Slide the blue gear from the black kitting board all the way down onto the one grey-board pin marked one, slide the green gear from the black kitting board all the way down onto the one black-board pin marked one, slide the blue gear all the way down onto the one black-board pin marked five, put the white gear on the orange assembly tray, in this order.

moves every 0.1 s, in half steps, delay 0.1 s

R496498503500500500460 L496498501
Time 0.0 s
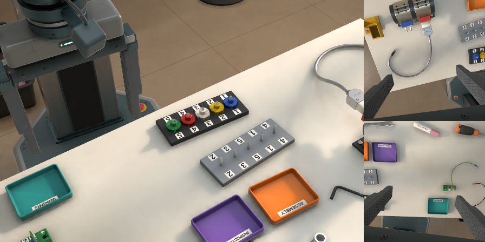C547 R465620360500600500410500456128e384564384 L580617455500600500410500456128e566536539

R501500510500500500460
R511504521500498500460
R526512541500496500460 L498496502
R539518559500496500460
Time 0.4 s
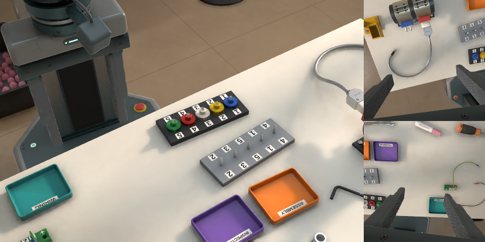C547 R467620362500600500411500455065e384564384 L580618455500600500410500456128e566536539

R549524578500496500474
R559530589500496498500
R564536596500494498500
R564540596
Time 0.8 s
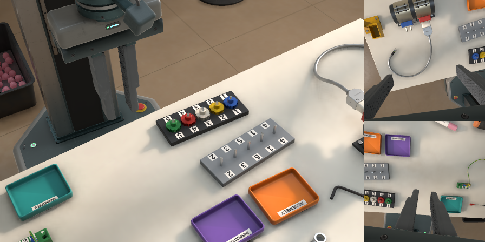C547 R476625376500600500412500453024e391566385 L580617455500600500410500456128e566536539

R562544596502496500500e567514515 L496498501
R562546596502496500500
R562548596500494500500
R562550594500494498500
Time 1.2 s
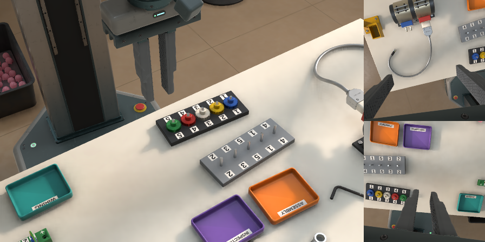C547 R488634393500600500413500450024e402568387 L580617455500600500410500456128e566536539

R559552593500494498500
R559554591502494498500
R559558591502494500500
R559562591500494500500
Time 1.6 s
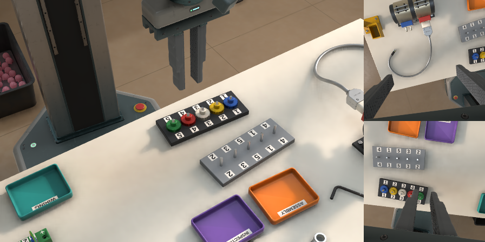C547 R500644410500600500415500447024e415572392 L580617455500600500410500456128e565536539

R559564589
R556566585500496498500
R552572582502496498500
R549576578500494498500
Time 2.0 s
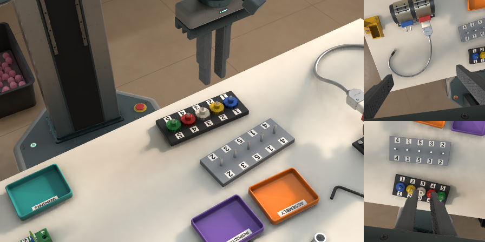C547 R511656426499600500417499445024e429579398 L580618455500600500410500456128e565536539

R546582570e561548544
R541584561500496498500
R528578544500496498500
R516566528
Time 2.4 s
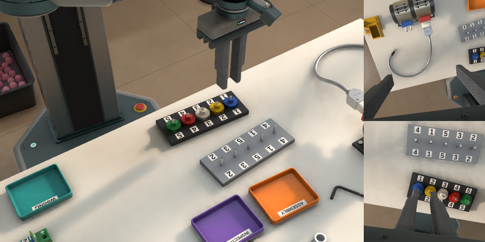C547 R519671438499600500418499442024e441588406 L580617455500600500410500456128e565536538

R506546513500496498500
R499530506
R498516502
hold
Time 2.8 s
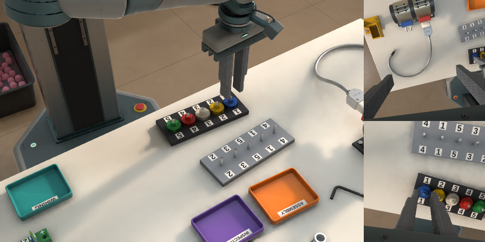C547 R521680440500600500420500441024e444594409 L580617455500600500410500456128e565536538

hold
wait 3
R494496501
R494494501
hold
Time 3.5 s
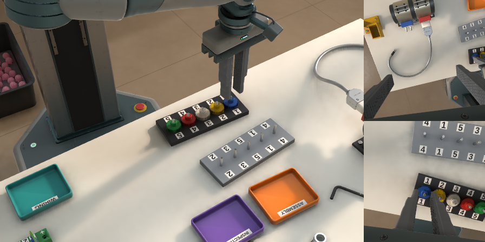C547 R521680440500600500420500441024e444595409 L580617455500600500410500456128e565536538

hold
hold
R498508500
R496518503
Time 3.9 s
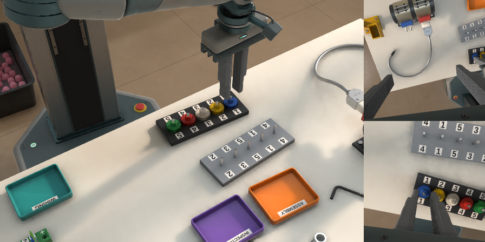C547 R521680440500600500420500441024e444594409 L580617455500600500410500456128e565536538

R496526503
R496526501
R498520500
R498512500
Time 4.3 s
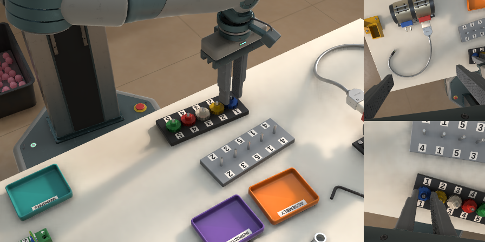C547 R521685440500600500420500441024e444597409 L580617455500600500410500456128e565536538

hold
R498500500
R498500500500500500476
hold
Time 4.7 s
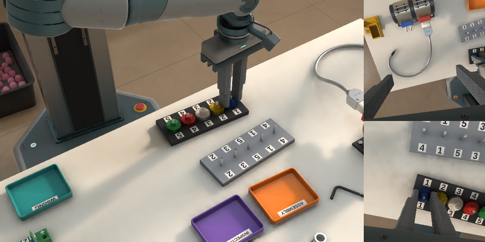C547 R521686440500600500420500440018e444598409 L580617455500600500410500456128e565536538

hold
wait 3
R496488503
R496476503
R496462501
